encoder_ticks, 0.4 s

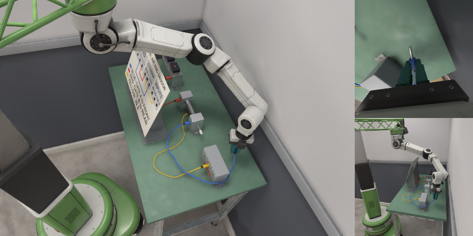R joints 36 75 111 57 -92 -62 56, 522 -539 79, -6 -3 -100, 49 -87 0, 14. Torso joints 604. Base. Camera -103 -563 1051, 51 28 -81, 57 -82 8
2462,2898,3312,2691,1003,1342,2686,14,604,0,0,2048

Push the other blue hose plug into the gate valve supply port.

2402,2983,3327,2894,1011,1316,2695,0,603,0,0,2048
